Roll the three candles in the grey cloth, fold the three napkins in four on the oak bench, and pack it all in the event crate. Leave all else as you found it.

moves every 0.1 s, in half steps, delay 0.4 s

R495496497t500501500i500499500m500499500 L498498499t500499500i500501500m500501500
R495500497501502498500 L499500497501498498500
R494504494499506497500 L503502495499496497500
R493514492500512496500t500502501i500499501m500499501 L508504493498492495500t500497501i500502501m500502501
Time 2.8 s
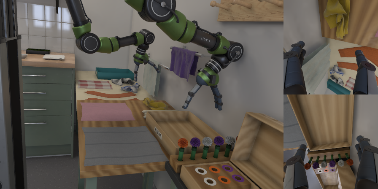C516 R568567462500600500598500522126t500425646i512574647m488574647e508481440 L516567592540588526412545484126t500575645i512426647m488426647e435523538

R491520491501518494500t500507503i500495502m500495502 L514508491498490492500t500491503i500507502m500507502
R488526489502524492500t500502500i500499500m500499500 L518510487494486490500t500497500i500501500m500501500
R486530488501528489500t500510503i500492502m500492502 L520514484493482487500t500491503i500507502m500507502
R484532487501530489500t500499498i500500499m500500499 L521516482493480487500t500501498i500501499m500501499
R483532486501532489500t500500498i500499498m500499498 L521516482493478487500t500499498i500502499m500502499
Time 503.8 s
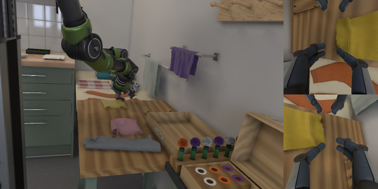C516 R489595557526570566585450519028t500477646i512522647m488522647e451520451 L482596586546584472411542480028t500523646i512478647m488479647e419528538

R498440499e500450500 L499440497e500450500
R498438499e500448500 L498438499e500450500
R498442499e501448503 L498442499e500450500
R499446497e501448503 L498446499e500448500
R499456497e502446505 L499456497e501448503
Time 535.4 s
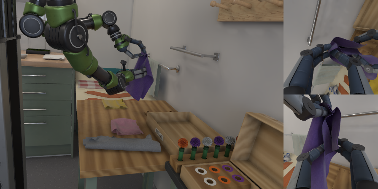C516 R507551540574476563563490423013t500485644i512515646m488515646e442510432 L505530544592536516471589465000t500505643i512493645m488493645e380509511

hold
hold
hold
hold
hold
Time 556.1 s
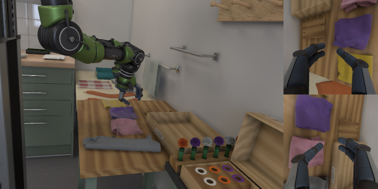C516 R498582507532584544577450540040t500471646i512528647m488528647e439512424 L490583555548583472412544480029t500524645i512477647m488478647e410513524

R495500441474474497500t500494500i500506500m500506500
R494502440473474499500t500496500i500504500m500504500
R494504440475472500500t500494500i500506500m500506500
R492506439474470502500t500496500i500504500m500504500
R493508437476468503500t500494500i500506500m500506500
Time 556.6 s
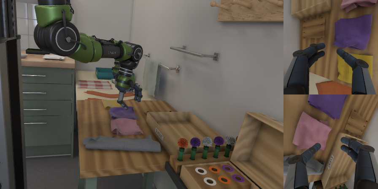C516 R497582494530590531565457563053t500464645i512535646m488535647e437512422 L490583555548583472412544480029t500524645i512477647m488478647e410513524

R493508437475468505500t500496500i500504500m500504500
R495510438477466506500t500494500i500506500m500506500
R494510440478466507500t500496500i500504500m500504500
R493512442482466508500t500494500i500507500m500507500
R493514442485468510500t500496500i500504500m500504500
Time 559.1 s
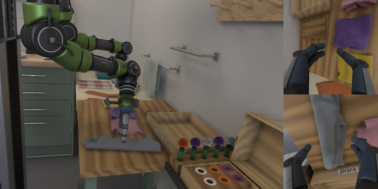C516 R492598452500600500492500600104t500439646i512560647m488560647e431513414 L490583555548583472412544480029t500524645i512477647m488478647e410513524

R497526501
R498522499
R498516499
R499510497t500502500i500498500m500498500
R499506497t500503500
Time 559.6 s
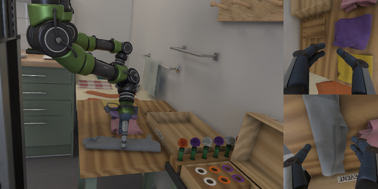C516 R492606453500600500492500600104t500439646i512560647m488560647e434513417 L490583555548583472412544480029t500524645i512477647m488478647e410513524

R499502497i500498500
R498500495
R498500495t500506501i500495501m500495501
R499500493t500504500i500496500m500496500
R499500493t500504500i500496500
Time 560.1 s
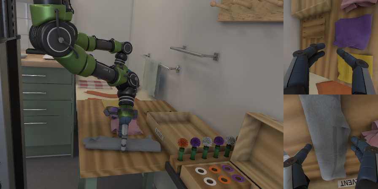C516 R492609453500600500492500600101t500441646i512558647m488559647e435513418 L490583555548583472412544480029t500524645i512477647m488478647e410513524

Rt500503499i500497499m500497499
R498498495t500503499i500496499m500497499
R498498495t500504500i500496500m500496500
Rt500504500i500495500m500495500
R500500496i500497500m500497500
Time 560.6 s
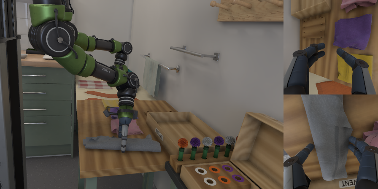C516 R492609452500600500492500600091t500446646i512554647m488554647e435513418 L490583555548583472412544480029t500524645i512477647m488478647e410513524

R500500496t500507500i500494500m500494500
Rt500501500i500499500m500499500
Rt500505500i500495500m500495500
Rt500499500i500501500m500499500
Ri500501500
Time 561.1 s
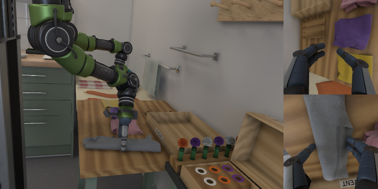C516 R493609451500600500492500600080t500451645i512548646m488549647e435513417 L490583555548583472412544480029t500524645i512477647m488478647e410513524

Ri500501500m500501500
hold
hold
R498500499t500503500i500498500m500498500
R498502499t500506500i500495500m500495500
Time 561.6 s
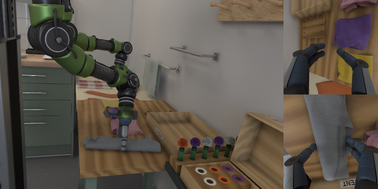C516 R493609451500600500492500600075t500453646i512546647m488546647e434513417 L490583555548583472412544480029t500524645i512477647m488478647e410513524

Rt500502500i500498500m500498500
Rt500507500i500494500m500494500
Rt500510499i500491500m500491500
Rt500509499i500493500m500493500
Ri500494500m500494500
Rt500505500i500495500m500495500
Rt500503500i500496500m500496500
Rt500501500i500498500m500499500
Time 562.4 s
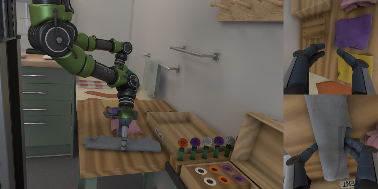C516 R493609451500600500492500600063t500460645i512540647m488540647e435513417 L490583555548583472412544480029t500524645i512477647m488478647e410513524

Rt500501500m500499500
Rt500501500i500497500m500497500
Rt500505499i500496499m500496499
Rt500511498i500492499m500492499
Rt500515498i500489499m500489499
Rt500515498m500489499
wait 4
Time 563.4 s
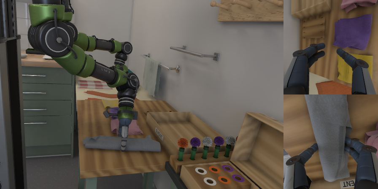C516 R493609451500600500492500600062t500460645i512540647m488539647e435513417 L490583555548583472412544480029t500524645i512477647m488478647e410513524

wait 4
R499496497
R499494497
R498492499
R498492499
R496490498
R496490498
R498488499
R498486499
R498484499
R496484498
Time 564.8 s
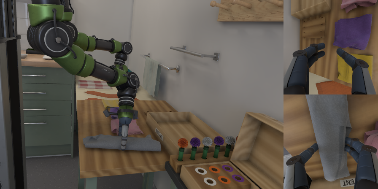C516 R493608451500600500492500600062t500461645i512540647m488539647e434513417 L490583555548583472412544480029t500524645i512477647m488478647e410513524

R496484498
R496488498
hold
hold
hold
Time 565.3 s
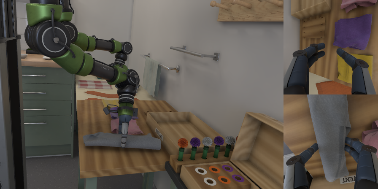C516 R492606450500600500492500600062t500461645i512540647m488539647e433513416 L490583555548583472412544480029t500524645i512477647m488478647e410513524

R498492499
R498486499
R496476498
R496470498501498498500
R497464501
R498462499501496498500
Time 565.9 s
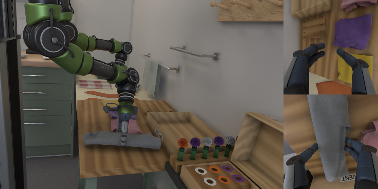C516 R492604450500600500492500600062t500461645i512540647m488539647e432513415 L490583555548583472412544480029t500524645i512477647m488478647e410513524

R496462498500496500500
R498462499500494500500
R500464500500492500500
R505464503500486500500
R511466506500480500500
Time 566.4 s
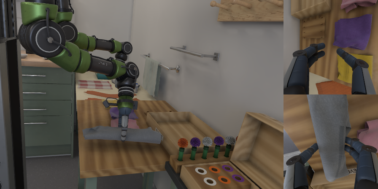C516 R492598450501600500491500600062t500461645i512540647m488540647e430513413 L490583555548583472412544480029t500524645i512477647m488478647e410513524

R519468508500472500500
R524470511500466500500
R527474512500464500500
R527478512500464500500
R527484512501464498500
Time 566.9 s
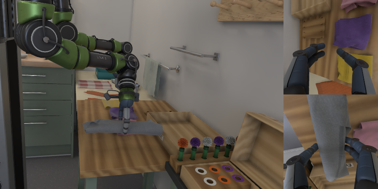C516 R493590451500600500483500598062t500461645i512540647m488540647e428513411 L490583555548583472412544480029t500524645i512477647m488478647e410513524

R529488513501466498500
R529492513501468498500
R529494513500468500500
R529494513500468500500
R531494514501470498500
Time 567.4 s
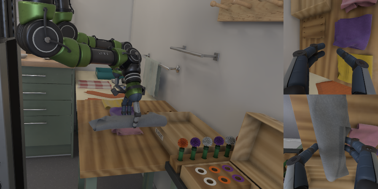C516 R499585454500600500457500590062t500461645i512540647m488540647e429513412 L490583555548583472412544480029t500524645i512477647m488478647e410513524

R531496514501470498500
R533496515501470498500
R533496515500468500500
R534496516501468498500
R535496514501468498500
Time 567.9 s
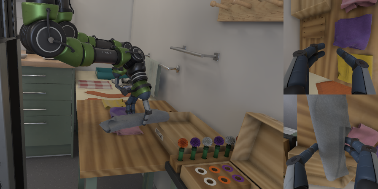C516 R506584457500600500437500577062t500461645i512540647m488540647e431513414 L490583555548583472412544480029t500524645i512477647m488478647e410513524

R535496514501470498500
R534496516500470500500
R534496516500470500500
R534498516500468500500
R535498514501468498500
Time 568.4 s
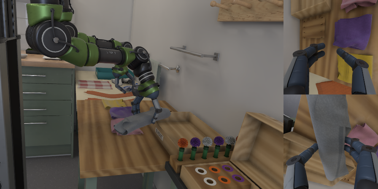C516 R513584460500600501420500560062t500461645i512540647m488539647e434513416 L490583555548583472412544480029t500524645i512477647m488478647e410513524

R536496517501466498500
R534498516501466498500
R536498517501466498500
R536498517501466498500
R536498517500466500500
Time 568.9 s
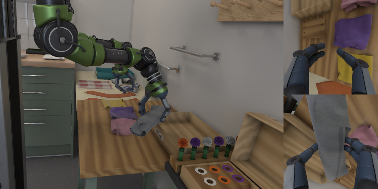C516 R521584464500600500408499540062t500461645i512540647m488539647e438512419 L490583555548583472412544480029t500524645i512477647m488478647e410513524

R538498518500466500500
R539500516500468500500
R539500516501470498500
R539500516501472498500
R539500516501474498500
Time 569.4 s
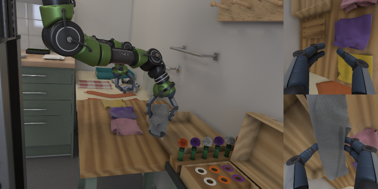C516 R529584468500600500401500515062t500461645i512540647m488539647e442512422 L490583555548583472412544480029t500524645i512477647m488478647e410513524

R539500516500476500500
R542504516500478500500
R545510517500480500500
R548516517503482499500
R546522516503482499500
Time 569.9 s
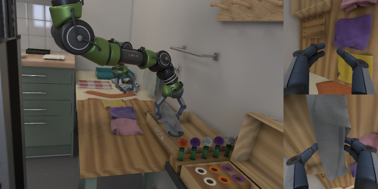C516 R539585472500600500400500492062t500461645i512540647m488539647e449510425 L490583555548583472412544480029t500524645i512477647m488478647e410513524

R536524513501486498500
R528526508500490500500
R516526504
R508528502
R504530500
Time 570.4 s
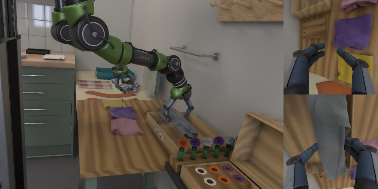C516 R549588476500600500403500477062t500461645i512540647m488539647e460507430 L490583555548583472412544480029t500524645i512477647m488478647e410513524

R501532498
R501530498
R498528499
R500522500
R498516499
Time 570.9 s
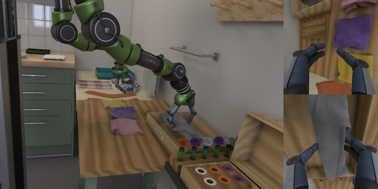C516 R553595477499600500404499472062t500461645i512540647m488539647e467503434 L490583555548583472412544480029t500524645i512477647m488478647e410513524

R498508499
hold
hold
hold
hold
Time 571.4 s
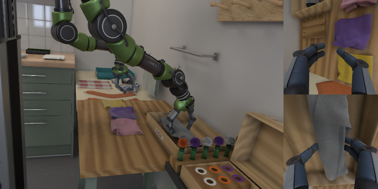C516 R553601477499600500404499472062t500461645i512540647m488539647e472500436 L490583555548583472412544480029t500524645i512477647m488478647e410513524

hold
R496500498
R496502498
R495504497
R495506497
R493508496
R493508496
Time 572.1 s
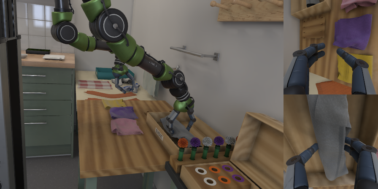C516 R553602477499600500404500473062t500461645i512540647m488539647e472500437 L490583555548583472412544480029t500524645i512477647m488478647e410513524

R491508495
R490508497
R488506496
R487506495
R487504495
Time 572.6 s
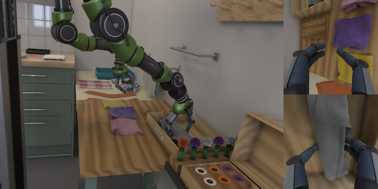C516 R552604477499600500404500473062t500461645i512540647m488539647e473499437 L490583555548583472412544480029t500524645i512477647m488478647e410513524

R488502496
R490500497
R490500497
R491500495
R493500496
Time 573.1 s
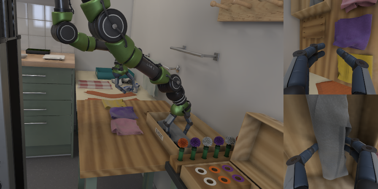C516 R550606476499600500404500472062t500461645i512540647m488539647e472500437 L490583555548583472412544480029t500524645i512477647m488478647e410513524

R495500497
R496500498
R496502498
R498502499
hold
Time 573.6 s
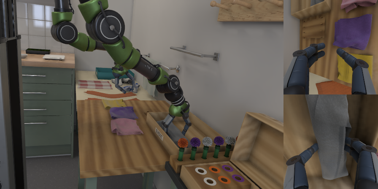C516 R549607476499600500404500473062t500461645i512540647m488539647e470501436 L490583555548583472412544480029t500524645i512477647m488478647e410513524

R498500499
R498500499
hold
hold
hold
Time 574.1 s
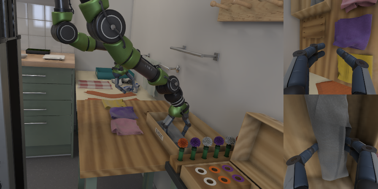C516 R548608476499600500404500472062t500461645i512540647m488539647e471501436 L490583555548583472412544480029t500524645i512477647m488478647e410513524

Rt500513498
Rt500507499i500494499m500494499
R499498497t500499500i500499500m500499500
Rt500497500i500502500m500502500
Rt500497500
Rt500497500m500502500
Rt500496500i500504500m500504500
Ri500503500
R498496499
hold
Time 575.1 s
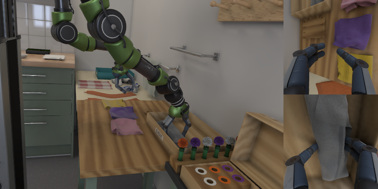C516 R548608476499600500404500472066t500458645i512541647m488541647e471500437 L490583555548583472412544480029t500524645i512477647m488478647e410513524

Rt500497500i500503500m500503500
R500498500
hold
hold
hold
R499496497
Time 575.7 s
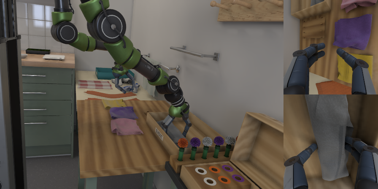C516 R549608476499600500404500472073t500454645i512544647m488545647e471500436 L490583555548583472412544480029t500524645i512477647m488478647e410513524

R499492497
R497488496
R496482498
R498478499
R498474499
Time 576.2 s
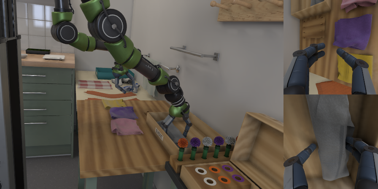C516 R549607476499600500404500472077t500452645i512546647m488547647e471500437 L490583555548583472412544480029t500524645i512477647m488478647e410513524

R500468500
R498464499
R501458498
R503456499
R503454499
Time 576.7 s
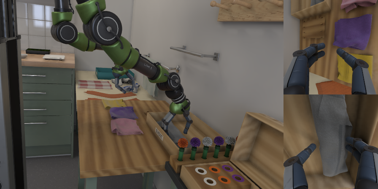C516 R549603476500600500404500473077t500452645i512546647m488547647e468502435 L490583555548583472412544480029t500524645i512477647m488478647e410513524

R504454500
R503458499
R503466499
hold
R500490500
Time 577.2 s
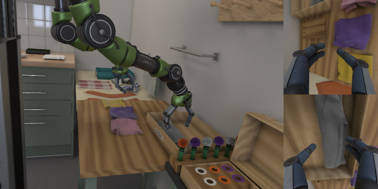C516 R550594476500600500404500472077t500452645i512546647m488547647e463505432 L490583555548583472412544480029t500524645i512477647m488478647e410513524

hold
hold
R500496500501504498500i500501500 L496498495503500499500m500499500
R501494498501510498500t500499500m500501500 L495496493
R503490499502518496500 L492496489504498497500
R503488499502526496500t500498500i500502500m500502500 L490496485505498498500i500499500
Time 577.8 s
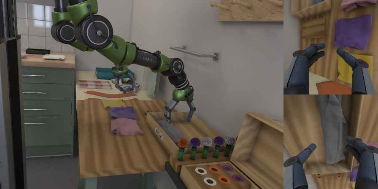C516 R550589476499600500404500472077t500452645i512546647m488547647e462506431 L490583555548583472412544480029t500524645i512477647m488478647e410513524

R504486500501532494500 L485496481505496498500
R506484501501536494500t500498500i500502500m500502500 L486494479508496498500
R507484504502540492500 L483494477508496498500
R508484502504540493500t500498500i500502500m500502500 L483494477508496498500t500501500
R508484502504540493500 L483494477508496498500
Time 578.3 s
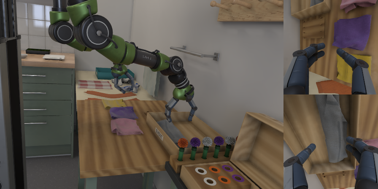C516 R551588476501600501401502484080t500451645i512548647m488548647e461506431 L489583553549584475413545480030t500524645i512477647m488477647e408513522

R508484502504540493500t500498500i500502500m500502500 L485494478508496498500
R508484502504540493500 L483494477510496498500
R508486502504540493500t500498500i500502500m500502500 L483494477510496498500i500499500m500499500
R508486502505540491500 L482496474509496500500
R510484503506540489500i500502500m500502500 L482496474507496499500
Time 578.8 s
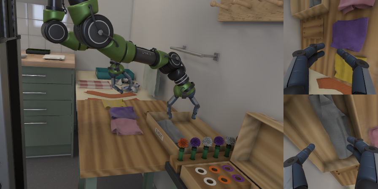C516 R553585477507600502401507514084t500449645i512550647m488550647e462505433 L486582549551584482414548480031t500525646i512476647m488477647e401513518

R510486503507538490500t500499500 L481494476509496500500
R511486501507538490500t500498500i500502500m500502500 L479494475510496498500t500501500
R511486501510538490500 L481494476510494498500
R512486502510538490500t500498500i500502500m500502500 L479496475509494500500
R512488502512538491500 L481494476509494500500
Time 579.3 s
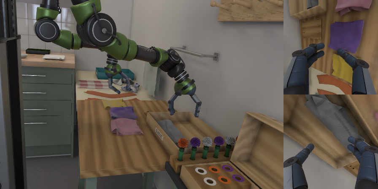C516 R555582478514599503410512543088t500447645i512552647m488552647e463504436 L483581544552585489415549481032t500525646i512476647m488476647e393512515

R512490504512538491500i500502500m500502500 L481496476509496500500i500499500m500499500
R510490503511538492500t500499500 L484496480508496498500
R510490503511538492500t500498500 L484496480507496499500
R511492501513538493500m500501500 L484494483507496499500
R509494500513538493500i500502500m500502500 L484496483507496499500t500501500
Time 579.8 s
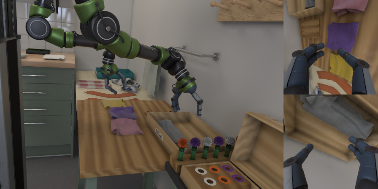C516 R559579479523597505428513568092t500445645i512554647m488554647e466502439 L479580539552585498416551481033t500526646i512476647m488476647e385510513

R511494501514538494500t500499500 L486496483507496499500
R509494500514538494500t500499500 L488496484507496499500
R510496503514538494500t500499500 L488498484507496499500
R508496502514538494500t500499500i500501500m500501500 L489498487506496501500m500499500
R508496502514534496500t500499500 L491498488506496501500
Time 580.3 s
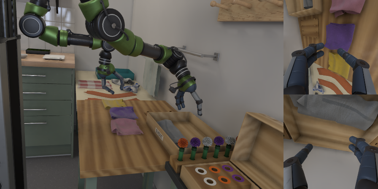C516 R561577479530595507451509587096t500443645i512556647m488556647e469500442 L475579536552585504417552482034t500526646i512475647m488475647e379509513

R506496501514530496500 L492498489504496500500
R504498500511524497500 L493498492
R503498499508518498500 L494498494503498499500
hold
hold
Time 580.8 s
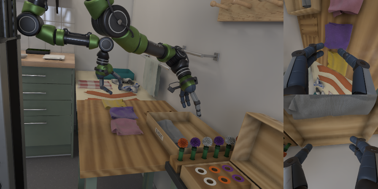C516 R564577480536593508479500598098t500442645i512557647m488557647e474496445 L473579533552585511417553482035t500527646i512475647m488474647e375508516

hold
R498500499 L499500497
R498510499e502508501 L499508497e502510501
R498524499e502524501 L499524497e502526501
R498544499e502540501 L498544499e503542499
R498556499e504546502 L498558499e504552500
